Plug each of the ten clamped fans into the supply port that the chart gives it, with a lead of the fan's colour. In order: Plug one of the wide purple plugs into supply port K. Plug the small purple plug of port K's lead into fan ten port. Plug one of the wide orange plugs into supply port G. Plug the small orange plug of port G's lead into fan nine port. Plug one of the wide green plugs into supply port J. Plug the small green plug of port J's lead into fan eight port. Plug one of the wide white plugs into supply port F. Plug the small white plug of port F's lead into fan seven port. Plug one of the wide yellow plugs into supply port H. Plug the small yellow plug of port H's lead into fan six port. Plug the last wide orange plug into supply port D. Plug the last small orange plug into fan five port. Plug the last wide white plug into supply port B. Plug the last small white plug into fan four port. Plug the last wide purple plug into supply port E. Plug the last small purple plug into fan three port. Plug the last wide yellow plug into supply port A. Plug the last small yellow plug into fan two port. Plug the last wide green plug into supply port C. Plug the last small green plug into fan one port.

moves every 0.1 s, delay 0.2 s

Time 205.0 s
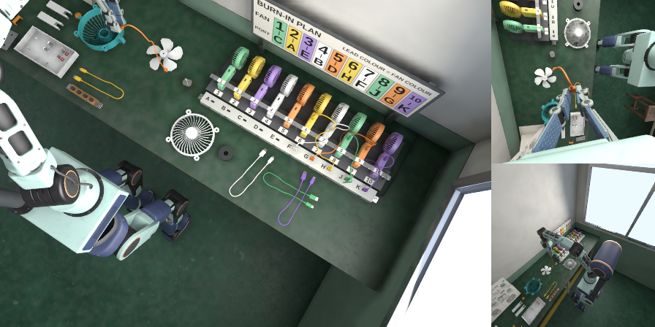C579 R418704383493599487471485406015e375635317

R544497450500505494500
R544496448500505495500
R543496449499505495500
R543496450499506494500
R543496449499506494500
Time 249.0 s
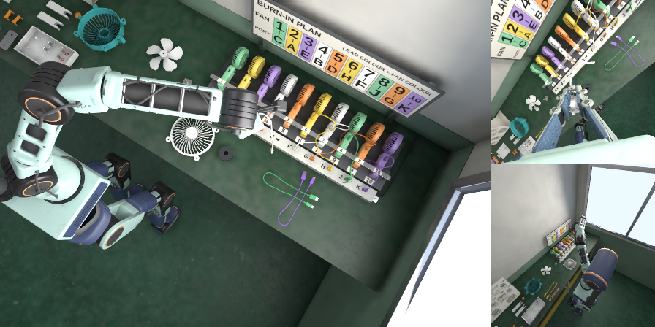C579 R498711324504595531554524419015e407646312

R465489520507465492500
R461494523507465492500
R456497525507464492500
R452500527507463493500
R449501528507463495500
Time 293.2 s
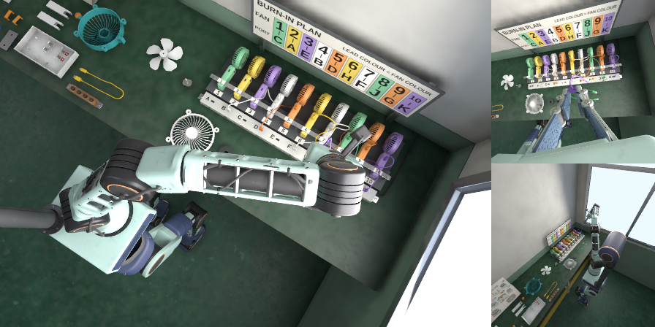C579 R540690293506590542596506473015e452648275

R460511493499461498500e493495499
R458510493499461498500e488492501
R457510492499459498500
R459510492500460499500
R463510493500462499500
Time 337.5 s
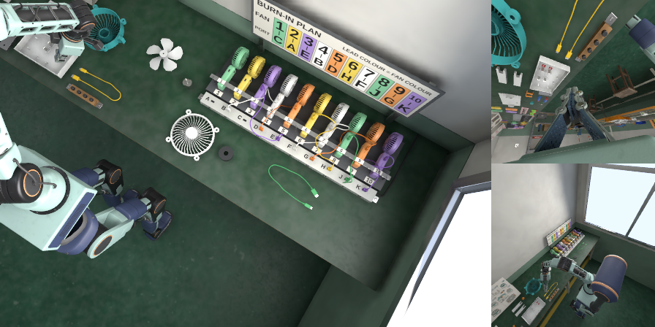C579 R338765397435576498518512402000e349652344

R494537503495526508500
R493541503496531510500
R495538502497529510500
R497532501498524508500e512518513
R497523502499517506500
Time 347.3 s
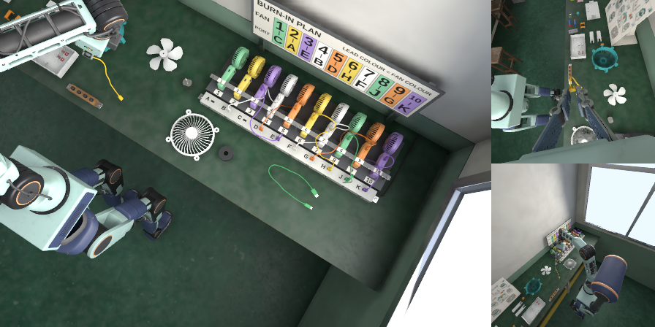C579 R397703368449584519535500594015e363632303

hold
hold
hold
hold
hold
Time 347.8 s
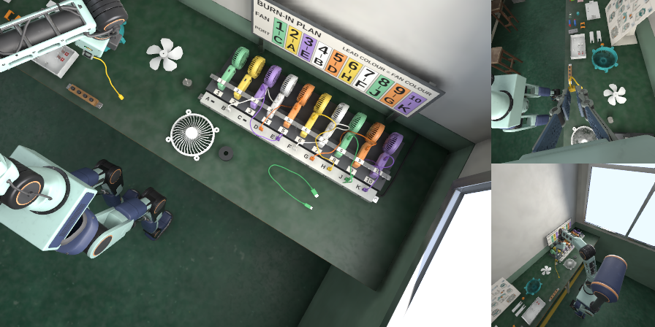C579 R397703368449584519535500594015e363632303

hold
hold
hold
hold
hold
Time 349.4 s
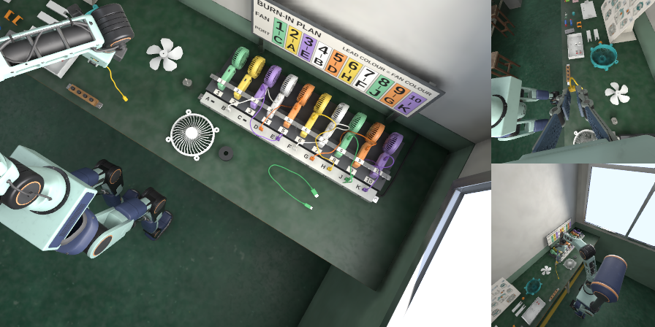C579 R397717367448582525543500590015e364632304

R545536490500517502500
R547532490500517501500
R549531490501518501500
R550531490501518501500
R550530490501518501500e531520512
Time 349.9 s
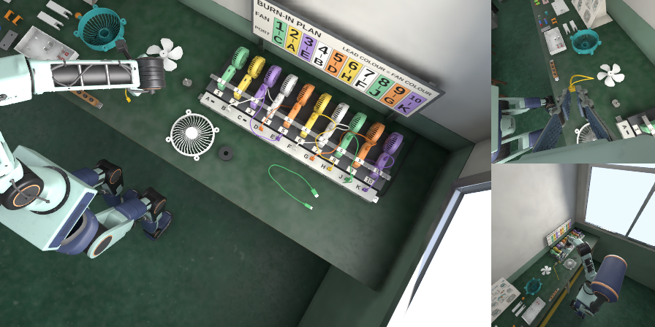C579 R417738363454579540568502573015e379639311

R549530491501518501500
R549532492501520501500
R546533495501522500500
R540534500500527499500
R534534505500532498500
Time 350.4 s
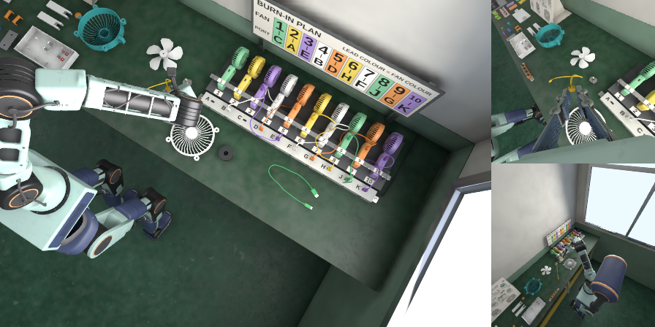C579 R444756358468577555589504545015e396651316

R527533509499536497500e495500509
R521532512498538497500e488497513
R516531514497538497500e485498516
R513530513497536497500
R509530510497530498500
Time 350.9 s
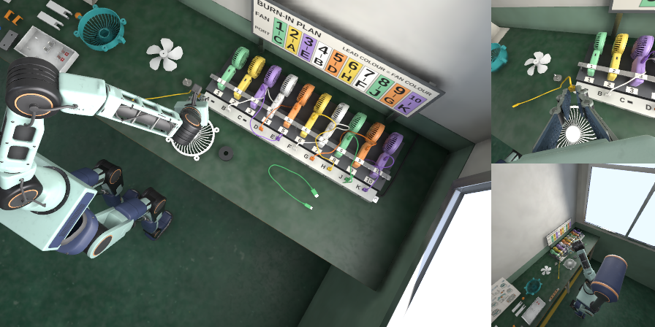C579 R460774361508578561599501485014e395653321

R505529508498521499500
R502525505499512500500
R500518503499505500500
R500511502
R500506501
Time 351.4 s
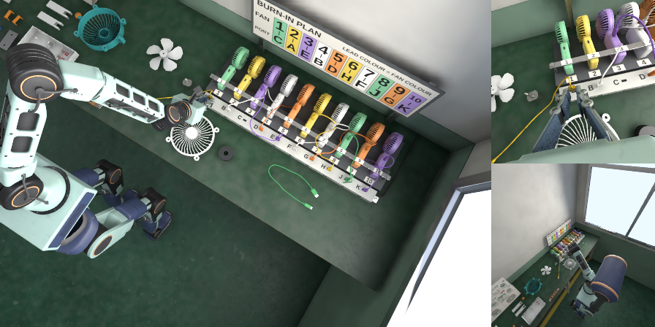C579 R464789365533580550585498447014e394659330

R500503501
R500502500
hold
hold
R499500500
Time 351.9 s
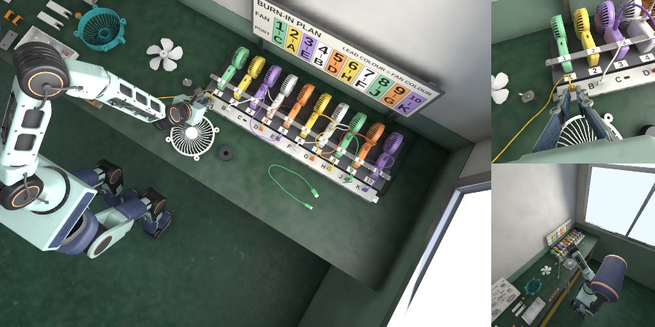C579 R464792365533581549585498447014e395660331

hold
hold
hold
hold
hold
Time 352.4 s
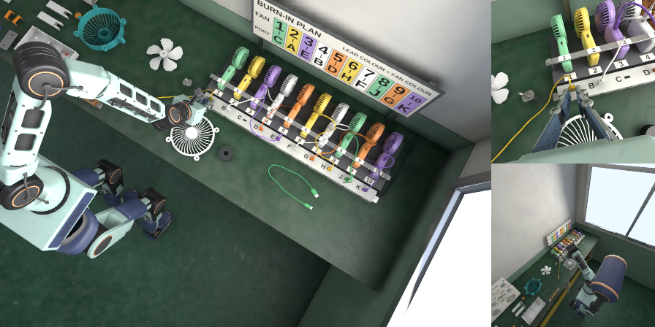C579 R463792365533581549585498447014e395660331

R500502501
R500505502501500500500
R501506504
R502505504
R501504502
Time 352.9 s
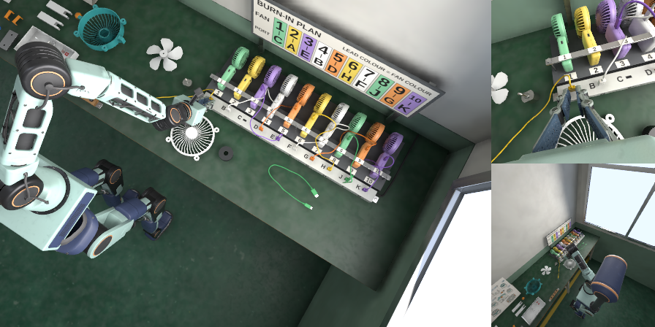C579 R464794366533580550585498447014e396662332

R499504499
R499506499
R499510499
R499512499
R499514500
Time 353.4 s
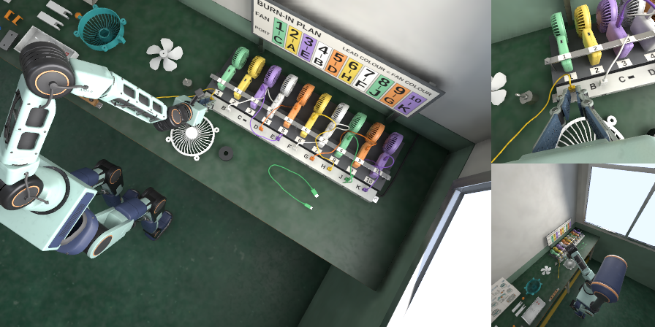C579 R464795366534579551585498447014e396664333

hold
R499508499
R499503500
R499498500
R499497500
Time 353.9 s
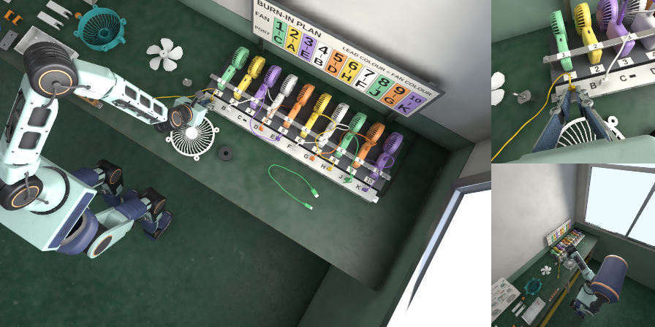C579 R464797366534579551585498447014e397665334

hold
R499498499500500500500
hold
R499498499500500500534
hold
hold
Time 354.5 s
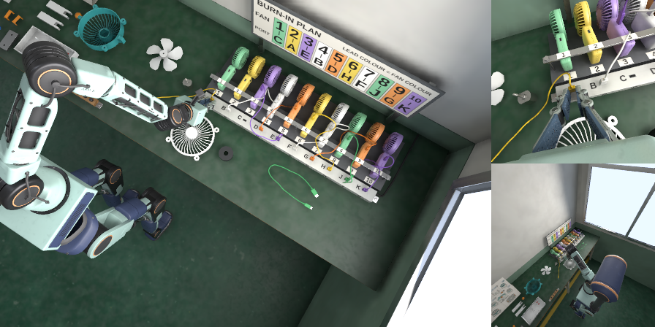C579 R464796366533580550584498446018e396664334

hold
hold
hold
R500498500
R497487496
R493474491500501501500
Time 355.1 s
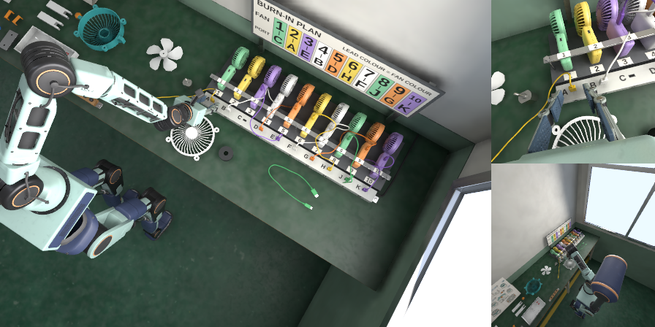C579 R464796366533580550584498447049e396663333

R483467490500504506500
R473469493501508513500
R464481501502512522500e492474467
R458493507503515528500e498486478
R455499510504515530500e497495495
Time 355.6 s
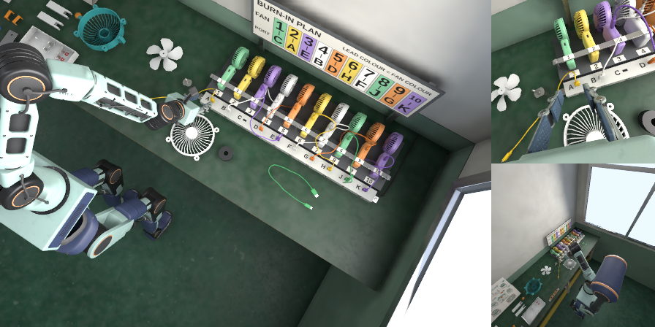C579 R454782363527584548579510439049e389649321

R451501513503513530500
R452502513499510529500
R454502513493507528500
R460501512486504526500
R464501511481501524500
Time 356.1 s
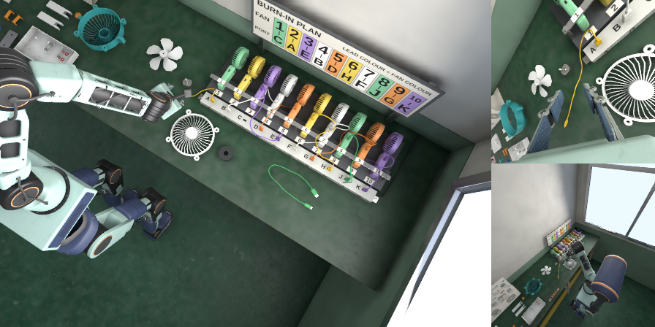C579 R430781369492588547547545424049e386648323

R468502509477500523500
R471502509475501524500
R472502509475502525500e509543538
R473502508477503526500e516548532
R472501509478505528500e523553525
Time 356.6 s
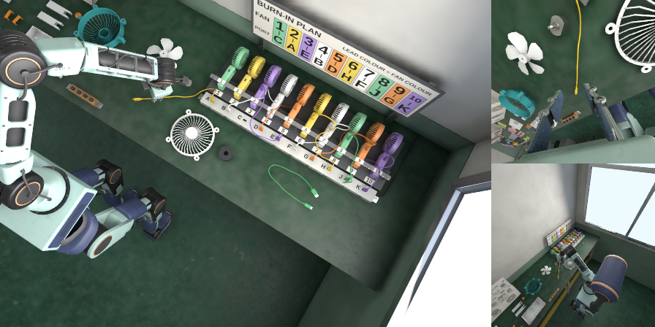C579 R412781374454588513527528408049e386663341

R473503509481507528500e526555518
R479513505486507522500
R485522502491506517500
R492522500496504510500
R498516499
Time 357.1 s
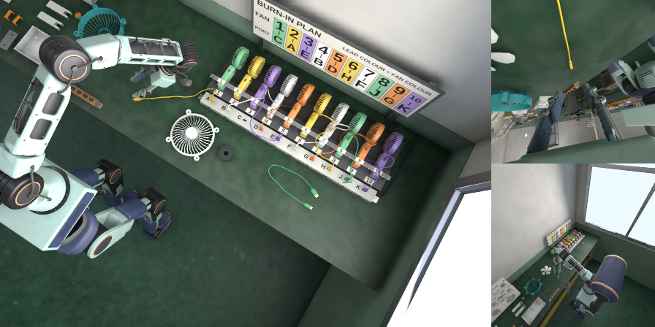C579 R399785378420560493510502401049e397689351

R499509499
R500505500
R500503500
hold
R500500500
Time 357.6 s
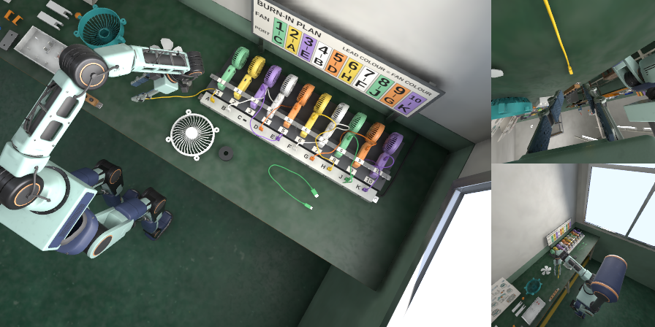C579 R398791378417555494508500400049e399694351

hold
hold
hold
R498514498499500503481
R495528496499501506500
R496530496499501506500
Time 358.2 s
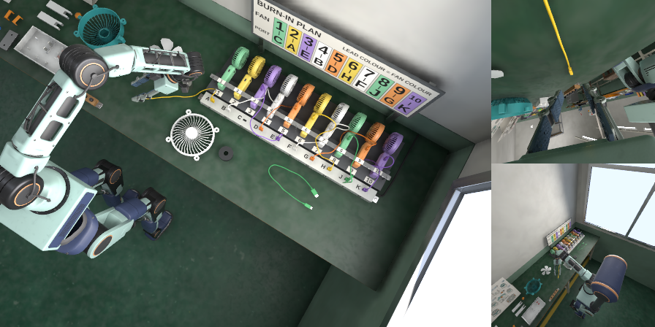C579 R398793377416554493508500400049e400696351

R499521498
R500513500
R500508500
hold
hold
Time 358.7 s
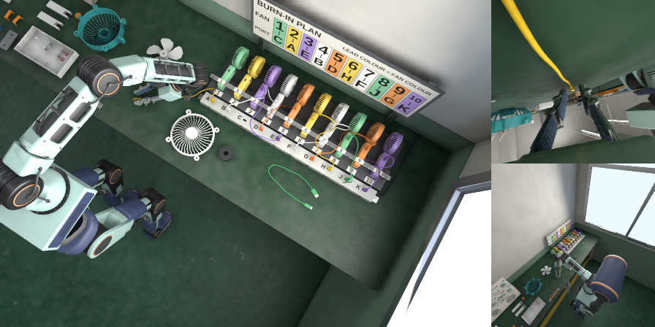C579 R397804376413549494507500400030e403707351

hold
hold
hold
R500500500500500500470
hold
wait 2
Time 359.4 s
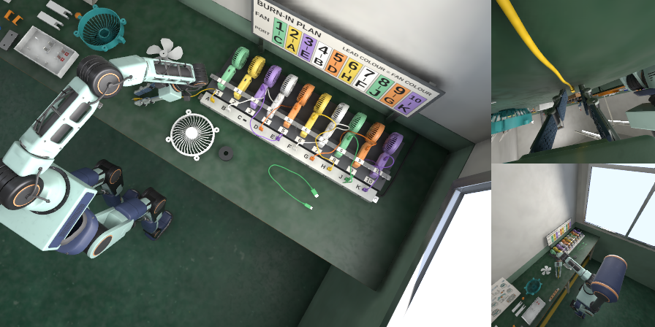C579 R397804376413549494507500400025e403707351

hold
hold
hold
hold
R501492500
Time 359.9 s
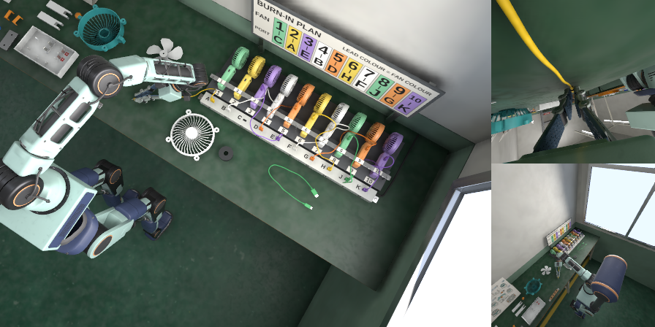C579 R397804376413549494507500400006e403707351

R501477499
R505462498501499498500
R510454498501497495500e487461499
R518451499501493490500
R527450500503490484500
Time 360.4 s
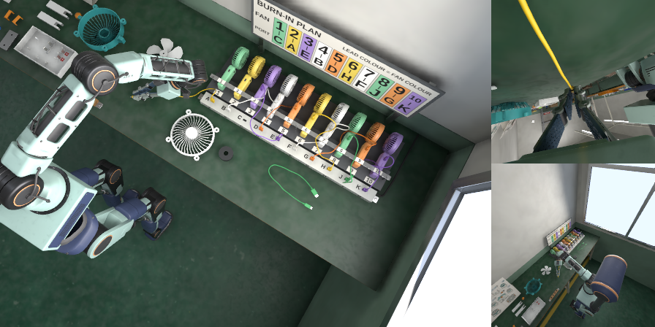C579 R399792376415552494507501400006e400694350

R536450500505488479500
R541450501507486477500
R543450502508485476500
R544450503509486476500
R543451503511486476500
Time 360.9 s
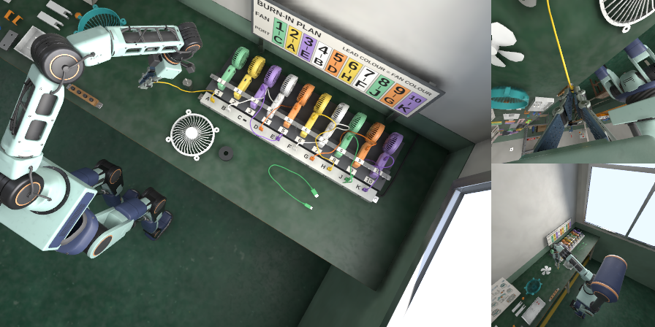C579 R416765376440579485529504404006e389670345

R544449503513486476500e476463481
R544452502514487478500
R548453504515486478500
R554461505516486478500
R559472507517486479500
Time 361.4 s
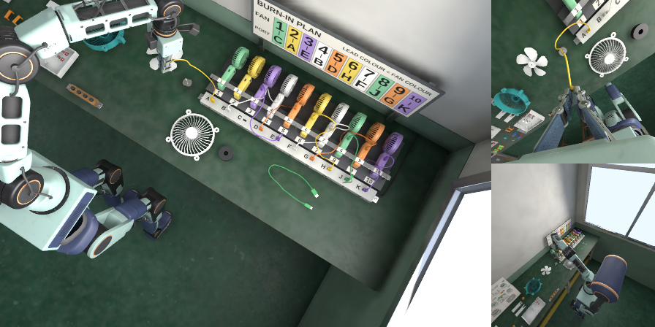C579 R440739378482598496554507416006e379652334

R562488509516487481500
R564503511514489482500
R563516512512490485500
R561525512511491487500
R556533510510492488500
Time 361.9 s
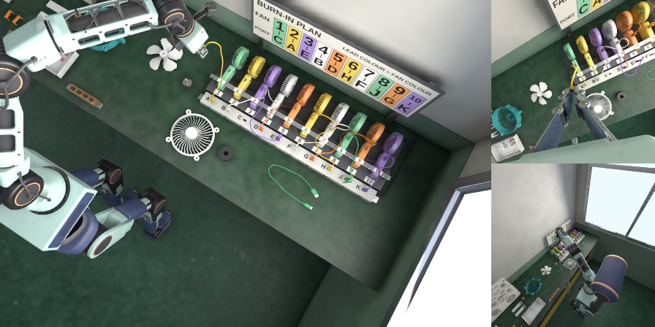C579 R472730382514596523575505434006e387651327

R548539507509493490500
R535544503507495492500
R519549498505497495500e518516498
R505550494503499497500e512511499
R498549491e510509499
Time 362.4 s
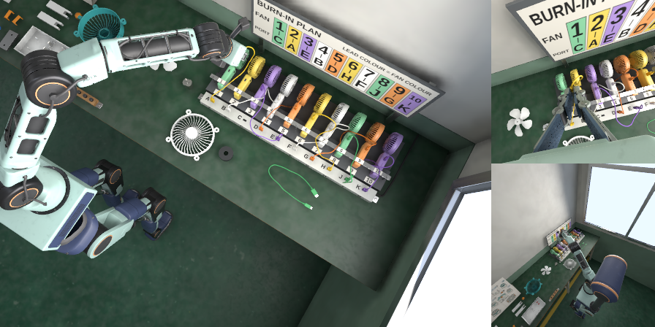C579 R498749386526588539584500445006e402662326

R495545492e510510499
R495540494e510511499
R496535495e510511500
R498526498e508510500
R499518499e506508500
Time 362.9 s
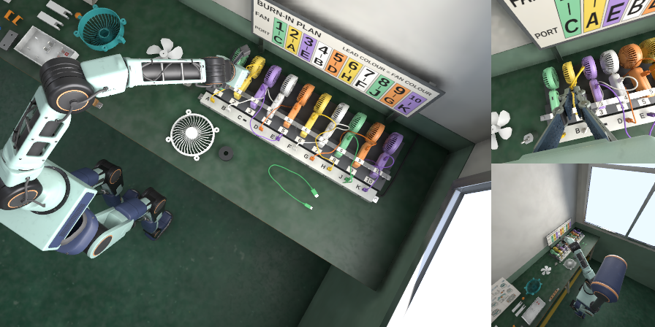C579 R496773382527587541584500446006e407668325

R499511500e504505500
R500505500e502503501
R500503500
hold
hold
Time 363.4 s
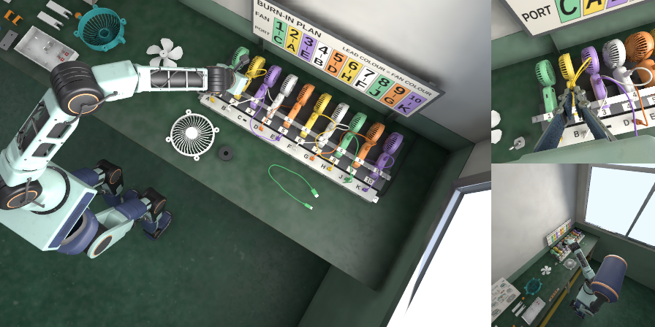C579 R496780381527587541584500445006e409670325

hold
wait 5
R499504502502499499500
R497508504503498498500
R498509503503499498500
R500506502
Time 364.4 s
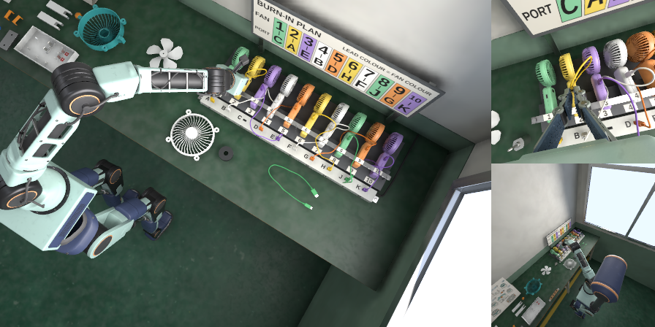C579 R496782382528586543585500447006e410671324

R500504501
R500505501
R499506499
R499509499
R499512498
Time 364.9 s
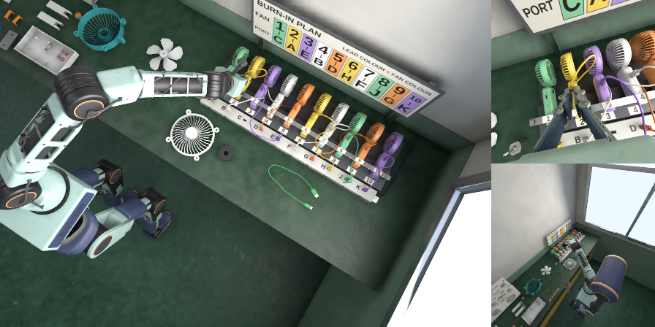C579 R496783383529584545584499447006e411671323

R499514498
R498513498
R499511499
R499504500
R500499501
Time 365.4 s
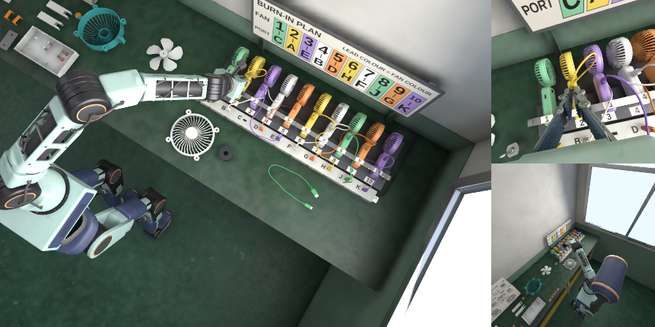C579 R496785383530584546585499447006e413672322

R500498501
hold
hold
R500498500500500500523
hold
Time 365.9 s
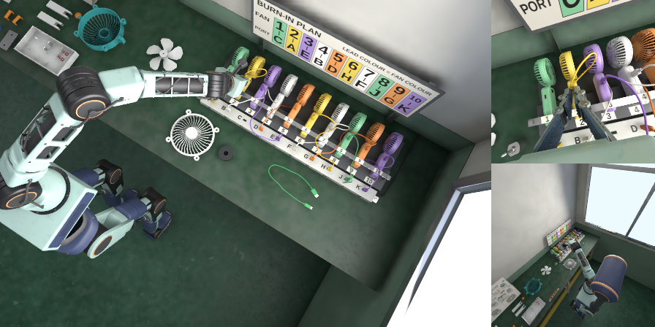C579 R496785383529585544584500447006e412672323

hold
hold
hold
hold
R499493499
R498480497
